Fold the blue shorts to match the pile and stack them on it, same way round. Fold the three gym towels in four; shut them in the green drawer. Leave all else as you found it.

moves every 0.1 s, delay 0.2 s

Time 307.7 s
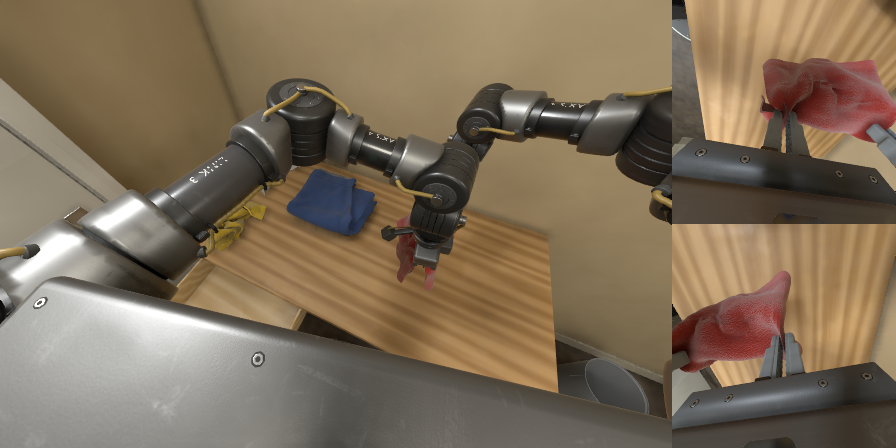C556 R568633351498600493536508593006e602540310 L553632313524597506534486593007e483552334 E512556

hold
hold
hold
hold
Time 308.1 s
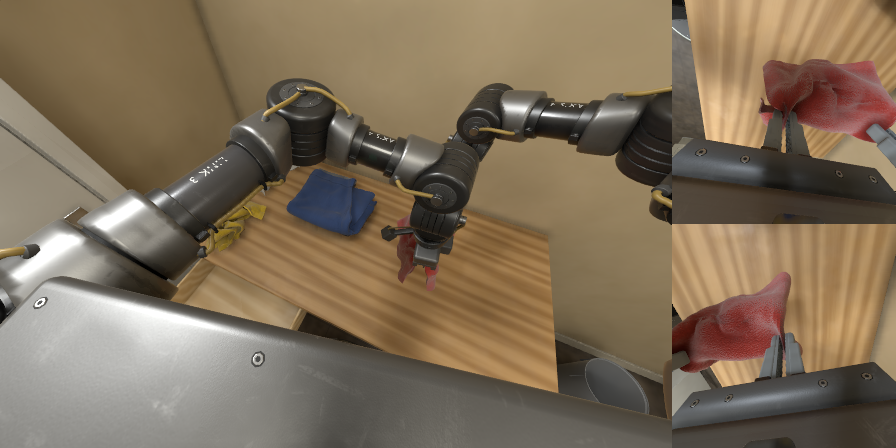C556 R568633351498600493536508593006e602540310 L553632313524597506534486593007e483552334 E512556

hold
hold
hold
hold
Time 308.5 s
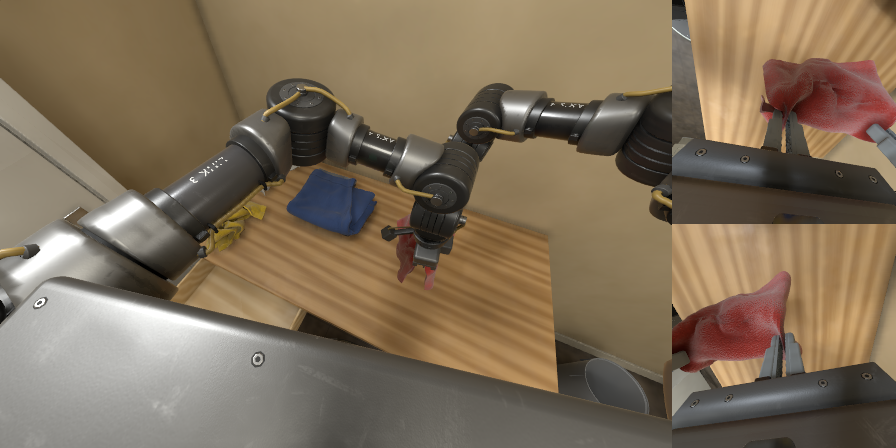C556 R568633351498600493536508593006e602540310 L553632313524597506534486593007e483552334 E512556

hold
hold
R495498500501502500500 L493499502500502500500
R491497500501505500500 L485497505500504501500
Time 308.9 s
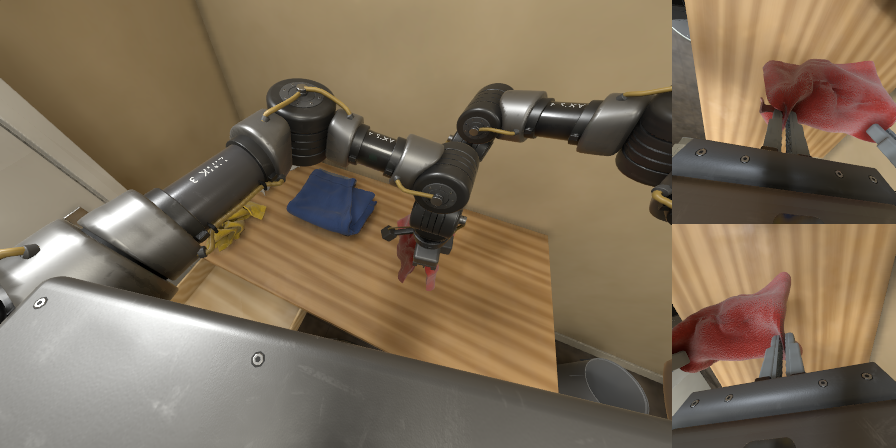C556 R568633351498600493536508593006e602540310 L553632313524597506534486593007e483552334 E512556

R486496500501508499500e498499501 L478496508501508502500e483487510
R483495500500511499500e491495504 L473496510502511502500e480480509
R480494500500513499500e488490504 L468495511502513503500e475481512
R479493499501514499500e488492504 L464494511502514503500e472486512
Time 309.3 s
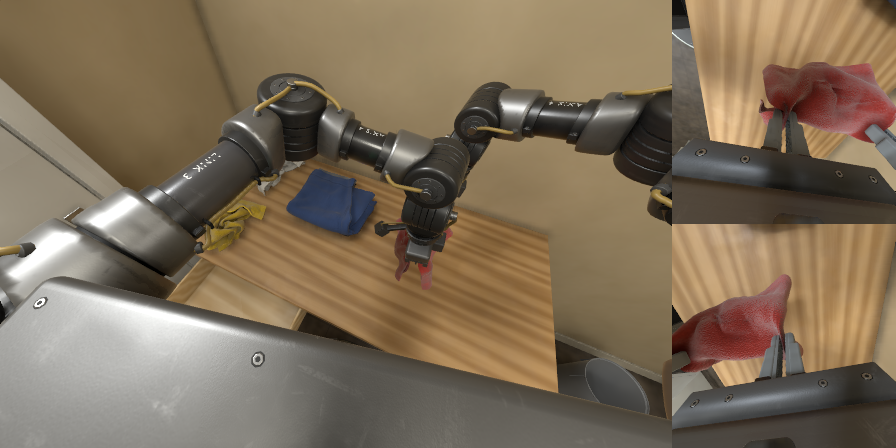C556 R565632352497600494542506591006e601540311 L548631315523597505539486591007e479550336 E512556

R477494499501515499500e489497504 L461494512502515504500
R477493500501516499500e489497504 L461494513502516504500
R476493499501516499500e485495505 L461494514502516504500
R477493499501516499500e485490504 L461494514502516504500
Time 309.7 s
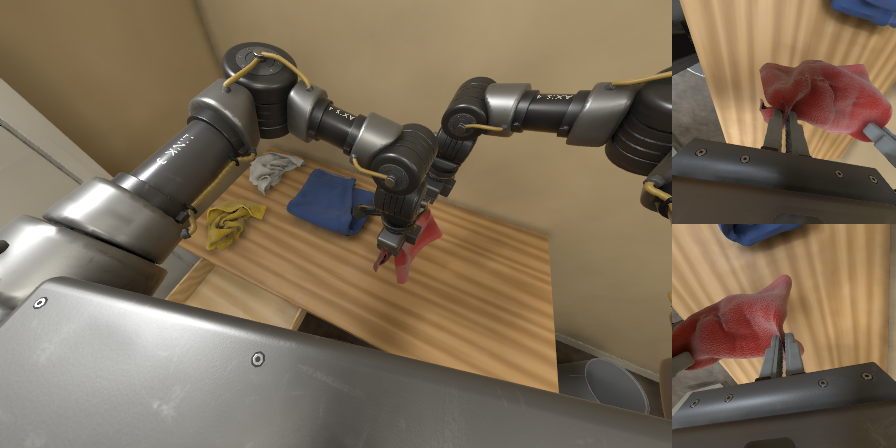C556 R557629351498600496559505581006e596537312 L534629320520598504556485581007e468543341 E512556

R477493499501515499490 L460494514502515504500
R477493500501515499500 L460494513502515503500
R477493499501515499500 L461494513502515503500
R478494500501515499500e485494503 L464494513502515504500
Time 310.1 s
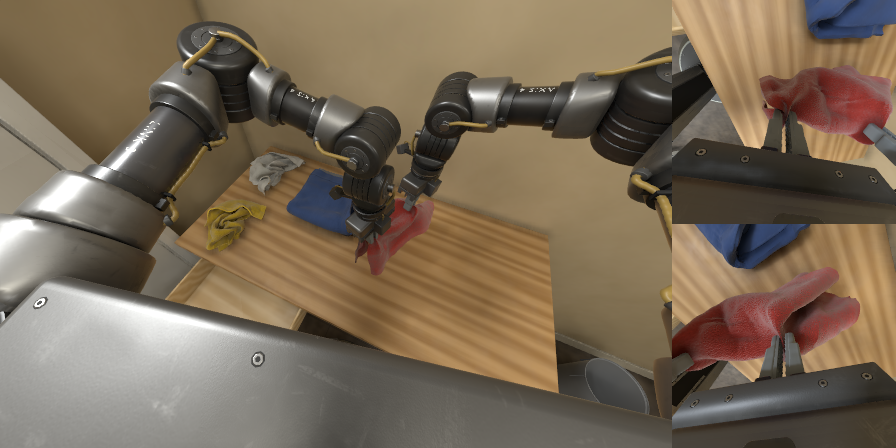C556 R547627351499600498575503566006e590535314 L518626326516599503574486566007e454539345 E512556

R480494499501514500500e484489502 L467495512502514504500
R483494499501513500500 L471496510502512503500
R487495499501510499500 L476496508502509502500
R490497500501507499500 L481497507501507502500
